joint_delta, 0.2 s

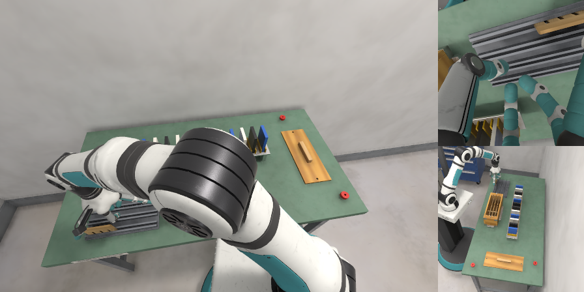R joints -75 34 90 -1 56 40, 210 568 178, 1 -1 -100, 81 59 0, 20, tips 0 -18 146, 112 -37 129, 11 15 146, -10 14 146, -113 -36 129. Torso joints 667. Base. Camera 15 199 826, 61 7 -79, 12 -99 0

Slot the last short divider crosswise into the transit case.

R471564396503537627501t500500500i499500500m500500500r499500500l500500500 B500500500
